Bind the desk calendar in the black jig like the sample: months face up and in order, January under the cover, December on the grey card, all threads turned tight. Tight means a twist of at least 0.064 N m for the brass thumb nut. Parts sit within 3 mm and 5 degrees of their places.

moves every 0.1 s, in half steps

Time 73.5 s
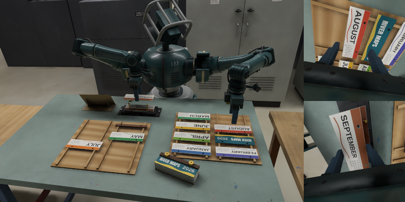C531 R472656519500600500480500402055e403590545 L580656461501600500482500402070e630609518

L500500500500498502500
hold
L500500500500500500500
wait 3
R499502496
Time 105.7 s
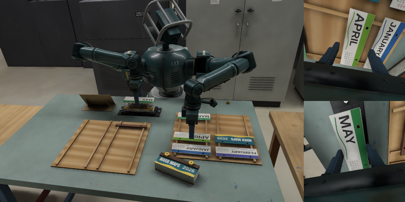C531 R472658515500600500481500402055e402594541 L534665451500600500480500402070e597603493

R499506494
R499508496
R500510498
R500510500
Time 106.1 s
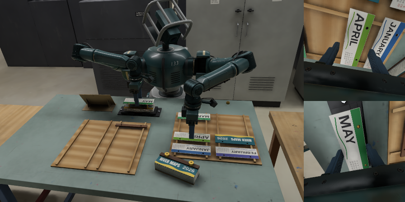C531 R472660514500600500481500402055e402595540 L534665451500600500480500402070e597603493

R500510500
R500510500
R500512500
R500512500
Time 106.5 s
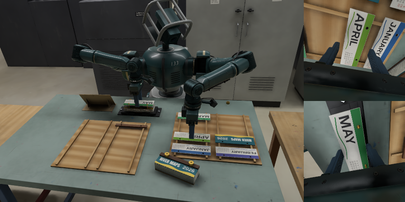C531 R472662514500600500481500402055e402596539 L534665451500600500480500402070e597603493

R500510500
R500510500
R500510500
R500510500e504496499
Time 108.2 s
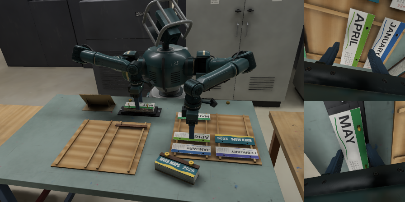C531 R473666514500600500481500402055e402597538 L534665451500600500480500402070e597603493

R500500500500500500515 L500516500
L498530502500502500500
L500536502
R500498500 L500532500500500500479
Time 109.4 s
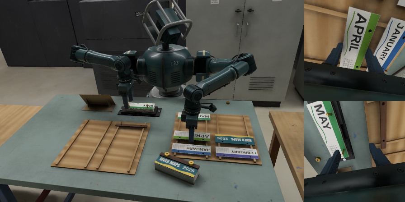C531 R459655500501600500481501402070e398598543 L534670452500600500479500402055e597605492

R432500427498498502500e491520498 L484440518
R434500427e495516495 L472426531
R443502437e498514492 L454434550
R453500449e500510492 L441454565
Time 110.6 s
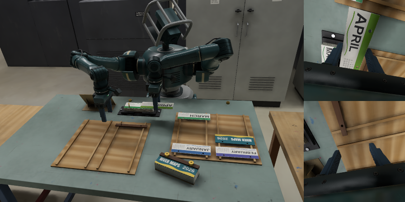C531 R438655477500600500482500402070e397604540 L495654494501600499481500402055e572588495

L429498576e429484514
L433498573502500502500e430486516
L443502562
L456506549
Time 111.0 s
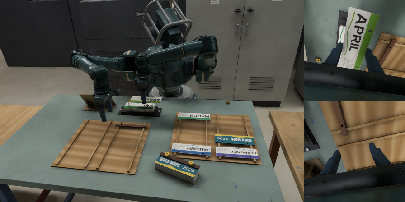C531 R438655477500600500482500402070e397604540 L482655509501600500481500402055e557585499

L464508541
R500500498 L465510537
L469512534
L474514529
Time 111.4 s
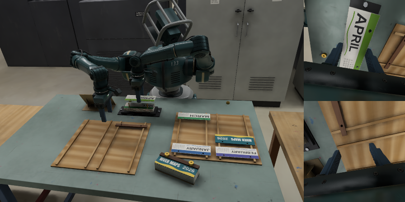C531 R437655476500600500482500402070e397604540 L475657517500600500481500402055e548585501

L485510516
L495504505
hold
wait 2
L499500494
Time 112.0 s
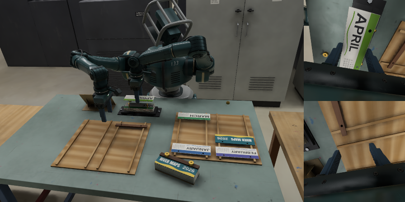C531 R438655476500600500482500402070e397604540 L473658518500600500481500402055e546585502

L498502490500498500500
L497504488
L498502490
L500502490
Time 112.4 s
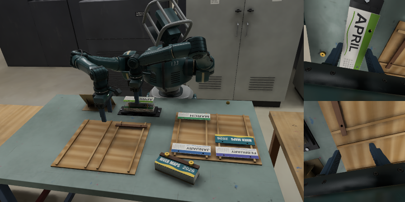C531 R438655476500600500482500402070e397604540 L473658516500600500481500402055e545586501

L500504490
L498506492
L500508498
L500512500
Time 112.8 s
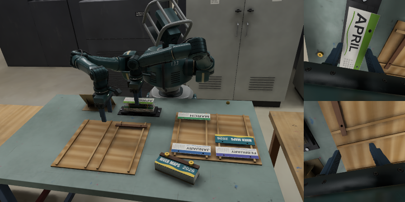C531 R438655476500600500482500402070e397604540 L473660514500600500481500402055e545587501

L500512500
L500512500
L500510500
L500510500
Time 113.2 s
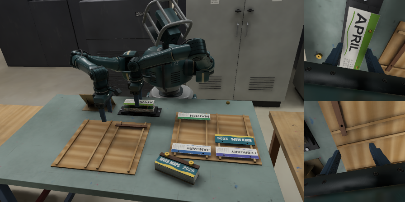C531 R438655476500600500482500402070e397604540 L473662515500600500481500402055e545588500

L500510500
L500512500
L500512500
L500510500
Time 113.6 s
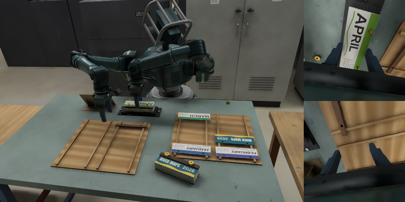C531 R438655476500600500482500402070e397604540 L473665515500600500481500402055e544589500

L500510500
L500512500
L500512500
L500514500
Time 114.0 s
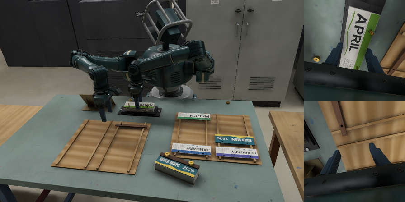C531 R438654476500600500482500402070e397604540 L473666515500600501481501402055e544589499

L500500500
hold
hold
hold
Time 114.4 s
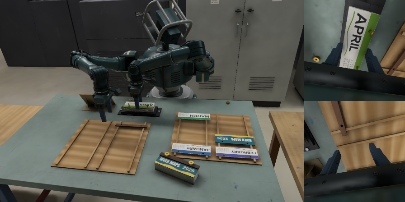C531 R438655476500600500482500402070e397604540 L473666515500600500481500402055e544589499

hold
hold
L500500500500500500515
hold
hold
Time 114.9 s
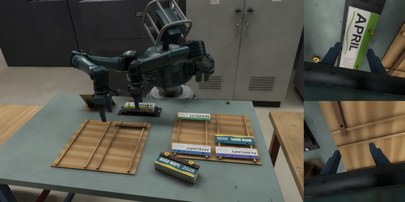C531 R438655476500600500482500402070e397604540 L473666515500600500481500402069e544589499

hold
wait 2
L500498500
L500484500
L502468498
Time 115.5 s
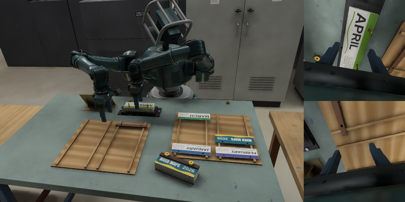C531 R437655476500600500482500402070e397604540 L473664515500600500481500402070e544589500

L512452489
L526444478
L549460456
L572486436
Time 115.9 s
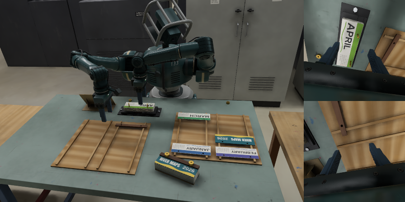C531 R437655476500600500482500402070e397604540 L480655508500600500481500402070e553586499

L583500425
L583502425e587510484
L582500428e582510491
L581500426e581514494
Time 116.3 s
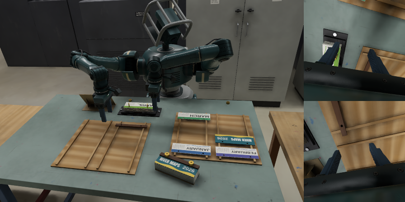C531 R437655476500600500482500402070e397604540 L499655491500600501481501402070e572589495

R513500501 L583502425
R532500505 L584502427500498500500
R558500509 L582500428
R578500511 L583500425
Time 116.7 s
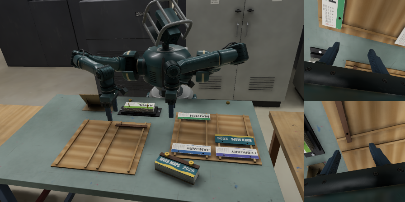C531 R446655478500600500482500402070e399603537 L517655475499600501482501402070e589594494

R593500513 L581500426e553518508
R602500516 L583502425e547516510
R606500517 L583500425
R606502517e559476462 L582500428
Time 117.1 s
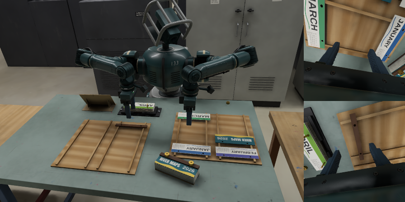C531 R469655481499600500482500402070e409599529 L535655459499600501482501402070e600598496

R606502515 L583500425498498498500
R602500516 L582500428
R604500515 L583502425
R606500515 L581502426
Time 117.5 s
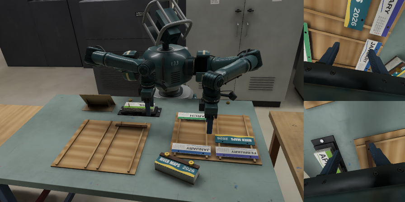C531 R491655484499600500482499402070e424595521 L553655443500600501483501401070e606603497

R606500517e582486473 L581504426
R604500515e585488476 L580510428e496512493
R604500515e588492480 L575524434
R604502515e589498484 L564540440
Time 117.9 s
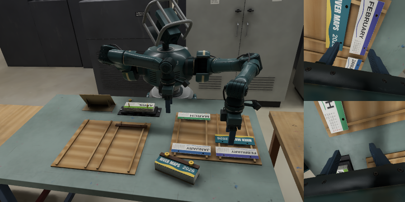C531 R514655488499600500482499402070e443592516 L569659428500600501483501401070e605607495

R604504515e591502487 L545546457
R604510515e592508491 L527540475
R591524514e585516493 L510524490
R583540514e576524493
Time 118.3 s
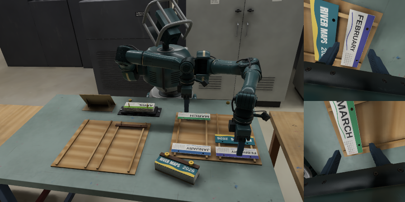C531 R535658491499600500482499402070e463594514 L575666423500600501483501402070e604612493

R558544509e554524494
R532538505e528518496
R512522499e509512496
R504508499e502504498
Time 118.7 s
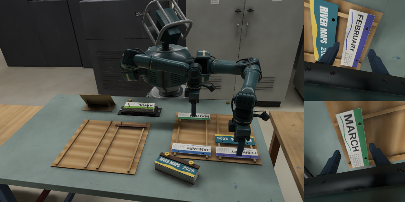C531 R542665492499600499482499402070e471598513 L575666423500600500483500402070e604611493

Re498500500
hold
R498502500
R499512496502500500500
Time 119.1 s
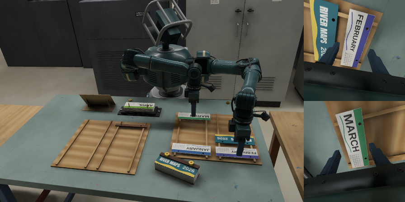C531 R542666492500600499482499402070e471598513 L575666423500600500483500401070e604612493

R499526494502502500500
R499534494
R500532498
R500518500
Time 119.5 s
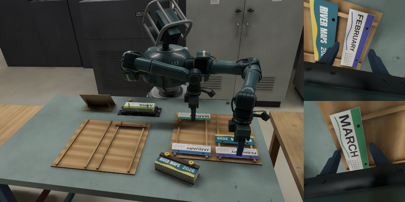C531 R542672491500600500481500402070e471602511 L575666423500600500483500401070e604612493

R500508500
hold
R500500500500500500479
hold
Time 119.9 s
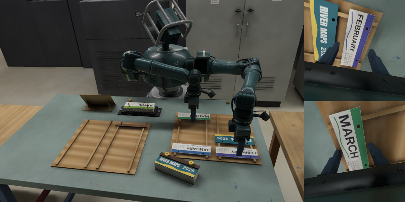C531 R542673491500600500481500402068e471602511 L575666423500600500483500401070e604612493

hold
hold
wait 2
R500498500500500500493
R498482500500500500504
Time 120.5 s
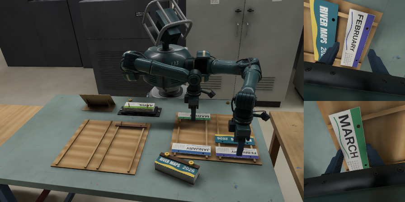C531 R542672491500600500481500402055e471602511 L575666423500600500483500402070e604612493

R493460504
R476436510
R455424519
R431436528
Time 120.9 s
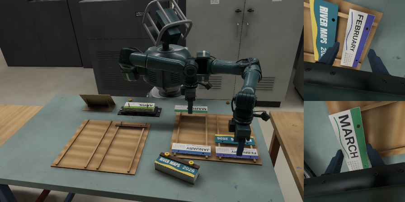C531 R536660493500600500481500402056e465595513 L575666423500600500483500401070e604612493

R410460535e408460521
R398480540500500500490
R397492542500500502504
R395498543
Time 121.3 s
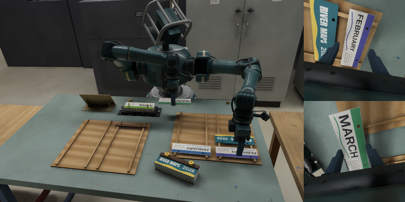C531 R516654501500600499481499402055e443589518 L575666423500600500483500401070e604612493

R392500541
R394500541e398500546
R396500540e401504553
R410500537e413510551
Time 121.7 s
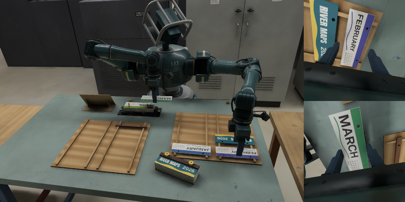C531 R493654510500600499481499402055e421589528 L575666423500600500483500402070e604612493

R423504530e428514545
R438508525
R447510520
R453514517
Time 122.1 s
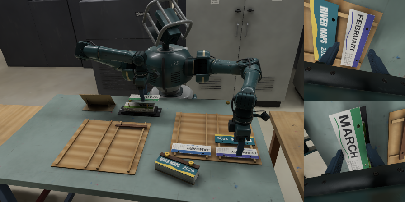C531 R480655515500600500481500402055e407592537 L575666423500600500483500401070e604612493

R458516516
R476510510
hold
hold
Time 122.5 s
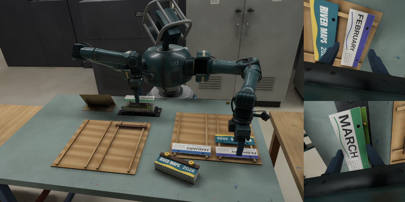C531 R473657518500600500481500402055e402595540 L574666423500600500483500401070e604612493

hold
R499500496
R498502492
R498502490
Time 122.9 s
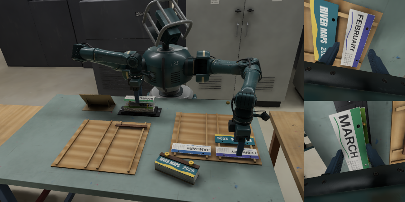C531 R473657517500600500481500402055e402596540 L575666423500600500483500401070e604612493

R498502490
R497502488
R500502490
R501506494
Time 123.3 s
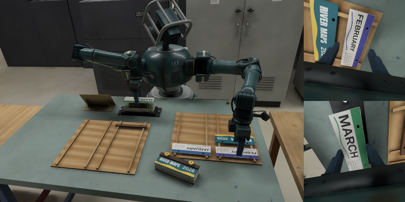C531 R472658515500600500481500402055e402596539 L575666423500600500483500401070e604612493

R499508496
R500510498
R500510500
R500510500
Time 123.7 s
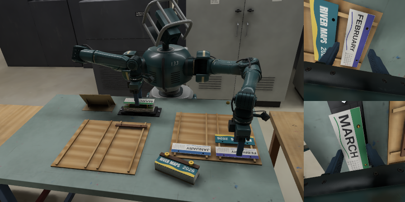C531 R472660514500600500481500402055e402597539 L575666423500600500483500401070e604612493

R500510500
R500512500
R500510500
R500510500
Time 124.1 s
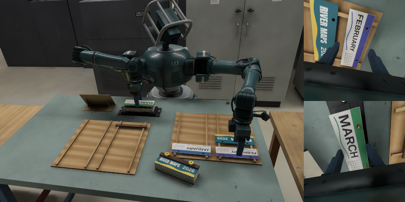C531 R472662514499600500481500402055e402598538 L575666423500600500483500401070e604612493

R500510500e500498500
R500510500e498498500
R500510500
R500510500
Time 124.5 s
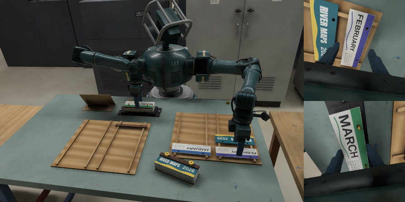C531 R472664514500600500481500402055e402598537 L575666423500600500483500401070e604611493

R500510500
R500512500
R500516500
R500500500502500500500
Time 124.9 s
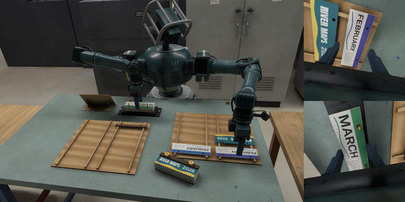C531 R472665514499600498481498402055e402598537 L575666424500600500483500402070e604611493

hold
hold
hold
hold
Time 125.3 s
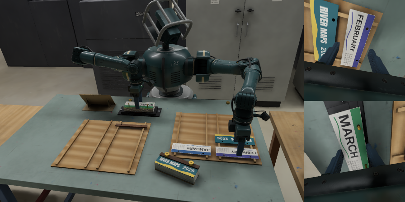C531 R472665514499600499481499402055e402598537 L575666423500600500483500401070e604611493

hold
R500500500500500500515 L498514500
L496528501500502500500
L498536498
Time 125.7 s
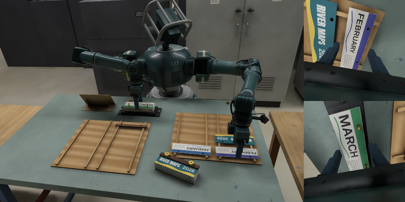C531 R472665514499600499481499402070e402598537 L574670423500600500482500402070e605613493

R500498500 L500532500500500500479
R500484500 L500518500
R498464500 L500506500
R490440494
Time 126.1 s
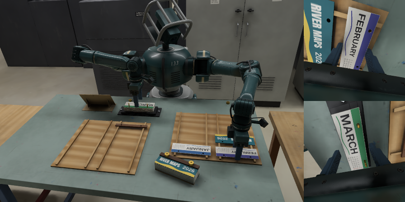C531 R472659514499600499481499402070e402597538 L574673423500600500482500402055e605614492

R478426486500500500466
R454434471
R430452454e471508535 L500498500500500500493
R414476446 L498482502500500500504
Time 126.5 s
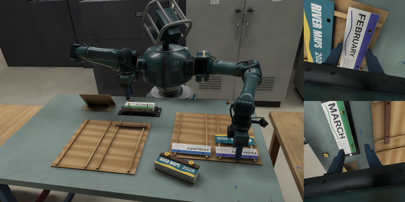C531 R460647507500600499481499402043e397597545 L574673423500600500482500402055e605614492

R409492445 L493462506
R407500441 L481438517
R408502441 L468426530
R408506441498498502500 L450434549
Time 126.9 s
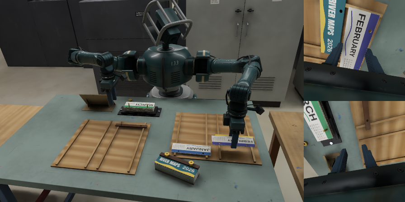C531 R440646494500600500481500402036e392604549 L569659428500600500482500402055e605609494

R411512442e491516506 L434456562
R416524445 L426476570e503472514
R423534452 L422492573e500476510
R442534464 L420498574502502502500e495482505
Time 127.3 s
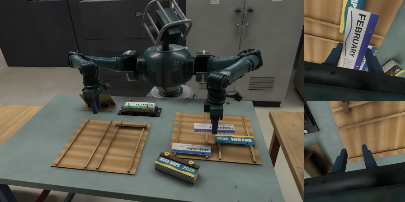C531 R423652483500600500482500402036e390607550 L553655444500600500482500402055e606603497

R464528476 L420500574e488484503
R485516487 L420498574
L421500576
R500500500 L421498576
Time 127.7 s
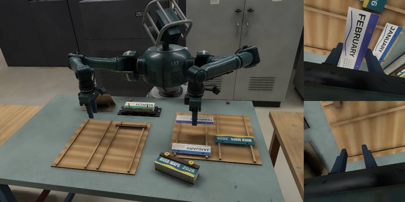C531 R420655481499600499482499402036e389609549 L536654460500600500482500402055e603599497

L422500573
R500500500 L420500574e455474494
L420498574
L421498576500502500500
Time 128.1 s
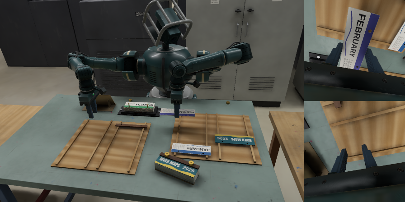C531 R420655481499600499482499402036e389609549 L518654476500600500482500402055e593594496

L422500573
L421500576
L421498576e429474504
L421498576e424474507
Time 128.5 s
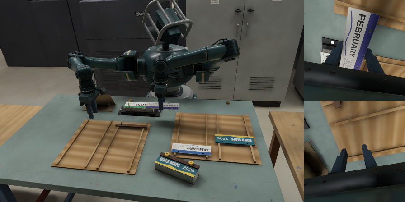C531 R420655481499600499482499402036e389609549 L504654491500600500481500402055e578589495

L422498573e422480510
L424500571e423484512
L429500568e425486515
L441500555e438492514
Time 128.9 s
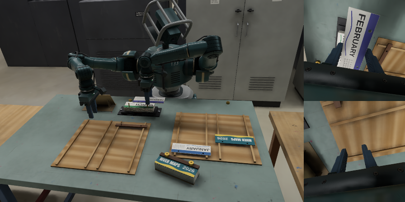C531 R420655481499600499482499402036e389609549 L486654508500600500481500402055e561585498

L455504543e451496511
L461508536502502502500e457498510
L463510535e458500512
L466514530
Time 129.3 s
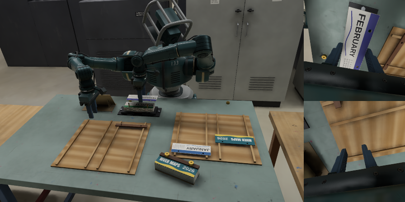C531 R420655481499600499482499402036e389609549 L477656516500600501480501402055e551584501

L471514527
L483508516
hold
L500500500
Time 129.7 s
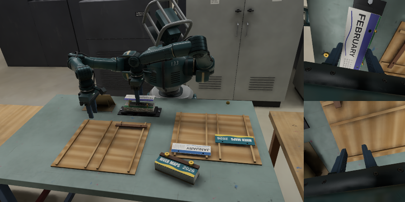C531 R420655481499600499482499402036e389609549 L474658519500600501480501402055e546585502

hold
hold
L499502494
L498504490
L498504490
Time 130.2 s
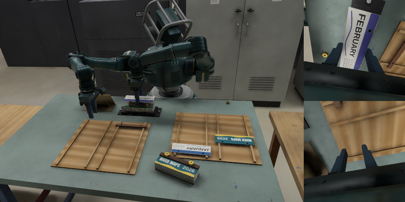C531 R420655481499600499482499402036e389609549 L474658517500600501480501402055e546586501

L498502490500498500500
L498502490
L498504490
L498506492
